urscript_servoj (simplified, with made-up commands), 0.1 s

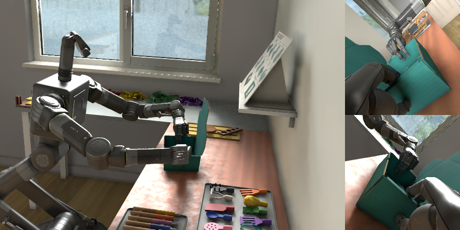R joints 75 30 -58 50 127 -77 -91, 614 -128 41, 9 49 -86, -11 87 48, 4, tips 13 40 121, 23 59 124, 0 59 125, -10 43 56, -22 42 51. L joints 57 34 -37 79 104 -64 -66, 585 113 42, 21 -45 -87, -11 87 -48, 4, tips 16 -39 122, 24 -58 124, 9 -58 125, -10 -43 56, -22 -42 51. Torso joints 194. Base. Camera 729 -1595 731, -10 95 -30, 99 12 4
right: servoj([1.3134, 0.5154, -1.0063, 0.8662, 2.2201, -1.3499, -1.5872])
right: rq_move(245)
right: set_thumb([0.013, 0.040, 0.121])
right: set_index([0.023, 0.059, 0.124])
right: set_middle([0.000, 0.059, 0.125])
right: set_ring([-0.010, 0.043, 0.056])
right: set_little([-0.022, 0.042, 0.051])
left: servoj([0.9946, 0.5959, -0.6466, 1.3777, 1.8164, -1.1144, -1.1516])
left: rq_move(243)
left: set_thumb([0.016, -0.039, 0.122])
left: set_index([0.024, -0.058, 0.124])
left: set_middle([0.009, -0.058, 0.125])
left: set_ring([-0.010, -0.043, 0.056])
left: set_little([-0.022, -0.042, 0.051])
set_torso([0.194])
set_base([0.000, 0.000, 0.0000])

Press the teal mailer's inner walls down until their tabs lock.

right: servoj([1.3255, 0.5083, -1.0604, 0.8855, 2.1562, -1.3164, -1.5619])
right: rq_move(255)
right: set_thumb([0.019, 0.068, 0.108])
right: set_index([0.021, 0.046, 0.119])
right: set_middle([0.005, 0.042, 0.116])
right: set_ring([-0.011, 0.043, 0.056])
right: set_little([-0.021, 0.042, 0.052])
left: servoj([1.0180, 0.5858, -0.7047, 1.3707, 1.7467, -1.1264, -1.1123])
left: rq_move(255)
left: set_thumb([0.020, -0.068, 0.108])
left: set_index([0.021, -0.044, 0.118])
left: set_middle([0.005, -0.043, 0.116])
left: set_ring([-0.010, -0.043, 0.055])
set_torso([0.192])
set_base([0.000, 0.000, 0.0003])
